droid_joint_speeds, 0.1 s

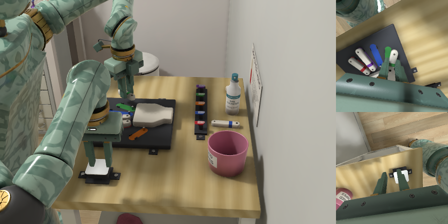R joints 105 51 -66 131 -129 136 121, 424 -198 102, 1 1 -100, -100 0 -1, 27. L joints 131 43 -103 130 133 -98 77, 425 155 64, 0 1 -100, 61 79 1, 17. Torso joints 147. Base. Camera 638 -901 725, -7 82 -57, 100 7 -2

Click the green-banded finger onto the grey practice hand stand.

[0.00, -0.01, 0.00, 0.00, 0.00, 0.00, 0.00, 0.75, -0.03, -0.10, -0.10, 0.02, -0.21, 0.20, 0.55, 0.91, 0.000, 0.000, 0.000, 0.00]
